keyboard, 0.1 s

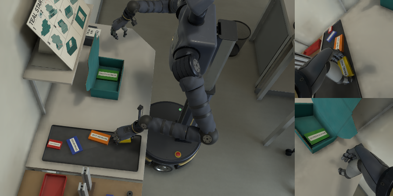R -29 1369 1340, 17 99 4, -95 17 -24, 30, tips 15 24 124, 21 69 125, 4 69 125, -13 70 122, -27 71 109. L 20 1513 722, 0 100 0, 100 0 9, 73, tips 15 -2 124, 21 -89 125, 4 -90 125, -12 -88 122, -27 -85 109. Base. Camera 1531, 8 83 55, 99 -10 0

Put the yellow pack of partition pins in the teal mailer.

L> x17 thumb 0 -6 0 index 0 3 0 middle 0 1 0 ring 0 -2 0
